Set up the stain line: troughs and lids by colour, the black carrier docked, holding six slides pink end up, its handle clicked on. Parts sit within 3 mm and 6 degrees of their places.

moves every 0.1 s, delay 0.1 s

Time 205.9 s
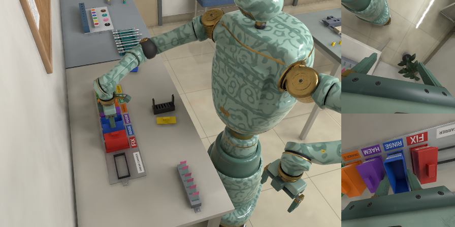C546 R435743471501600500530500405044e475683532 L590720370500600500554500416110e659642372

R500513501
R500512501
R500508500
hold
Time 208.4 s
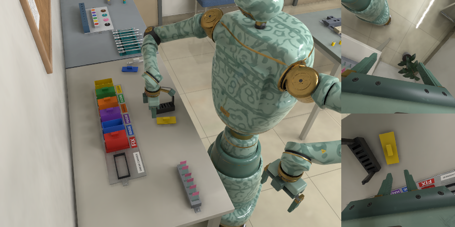C546 R484745488499600500513500401033e479684560 L591719370500600500554500416110e659642372

R525514509501503499500
R513510504
hold
hold
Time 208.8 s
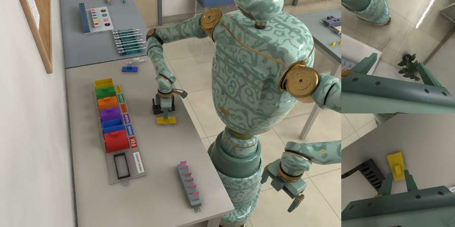C546 R496750492500600501508501400033e482687562 L591720370500600500554500416110e659642372

hold
hold
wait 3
R500507501499500500500
R500515502
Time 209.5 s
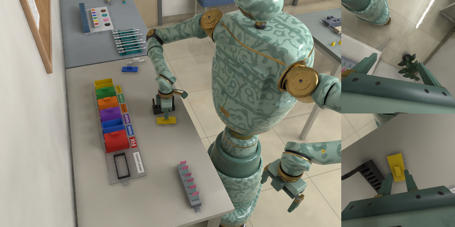C546 R496750492500600501509501400033e482688562 L591720370500600500554500416110e659642372

R500518502
R501517501
R501511500
R500503500499499500476
